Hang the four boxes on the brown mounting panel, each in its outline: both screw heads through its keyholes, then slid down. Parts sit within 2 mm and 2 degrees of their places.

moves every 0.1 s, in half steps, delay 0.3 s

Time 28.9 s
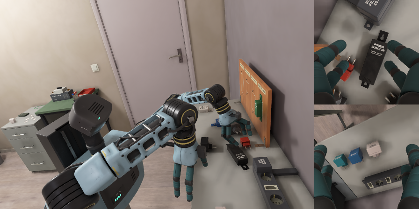C525 R502615357500600500552500586112t519434631i519566631m481566631r481434631e436577323 L562641422530590470409518463059t518538631i519463631m481463631r481538631e500621497

L498554482534526526500
L498552488522518518500
L497536496510510510500
L498516498505504503500
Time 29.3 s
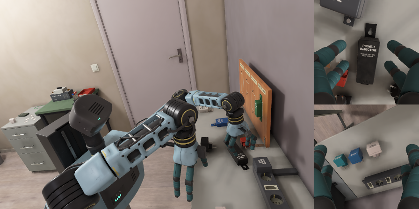C525 R502615357500600500552500586112t519434631i519566631m481566631r481434631e436577323 L561651417506600493401505485059t518538631i519463631m481463631r481538631e510611482

hold
hold
hold
L498508509
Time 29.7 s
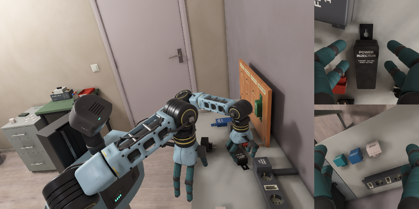C525 R502615357500600500552500586112t519434631i519566631m481566631r481434631e436577323 L561657416500600500400500492059t518538631i519463631m481463631r481538631e513610476

L497520517
L497530523
L495532524
L495530517
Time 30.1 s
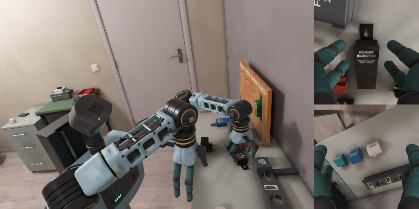C525 R502615357500600500552500586112t519434631i519566631m481566631r481434631e436577323 L561659417500600500400500492059t518538631i519463631m481463631r481538631e513611477

L496524511500498500500
L497516505
hold
hold
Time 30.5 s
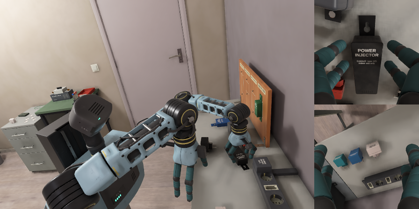C525 R502615357500600500552500586112t519434631i519566631m481566631r481434631e436577323 L560664421500600500400500492059t518538631i519463631m481463631r481538631e512613480

hold
Lt500495500i500505500m500505500r500495500
L498496500500502498500
Lt500495500i500505500m500505500r500495500
Lt500495500i500505500m500505500r500495500
